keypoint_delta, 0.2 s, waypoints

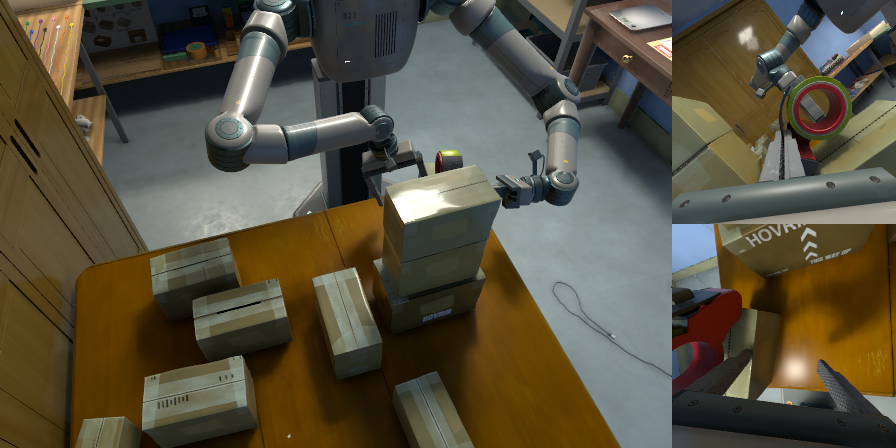R 143 971 909, 32 95 0, -95 32 -1, 122. L 258 887 834, -100 0 -1, -1 53 85, 3. Base. Camera 1085, -3 77 64, 100 4 0

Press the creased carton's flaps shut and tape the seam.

R501503500495504500502499500 L500504503500497496500502503 B500500500
